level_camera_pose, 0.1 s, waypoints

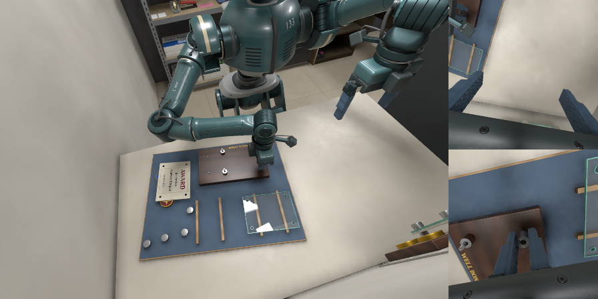R 79 622 381, 0 100 0, 13 0 -99, 16. L 303 360 366, 0 100 0, 96 0 27, 110. Base. Camera 685, -7 81 59, 100 8 0
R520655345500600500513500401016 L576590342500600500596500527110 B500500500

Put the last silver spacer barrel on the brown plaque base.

R520657345500600500513500401000 L575591341500600500595500531070
